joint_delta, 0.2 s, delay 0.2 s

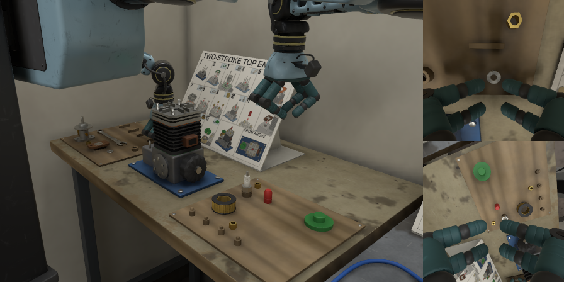R joints 81 68 -90 127 -98 85 89, 382 -234 195, 0 1 -100, -87 50 0, 14, tips 19 -15 109, 19 15 109, -19 15 109, -19 -15 109. L joints 70 37 -104 75 -100 61 31, 501 218 3, -1 0 -100, 98 -21 -1, 19, tips 19 18 109, 19 -18 109, -19 -18 109, -19 18 109. Torso joints 842. Base. Camera -278 -561 412, 74 57 -34, 61 -79 0

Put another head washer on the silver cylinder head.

R500500500500500500500501t500500500i500500500m500500500r500500500 L490492499484498490496501t500500499i500500500m500500500r500500500 B500500500
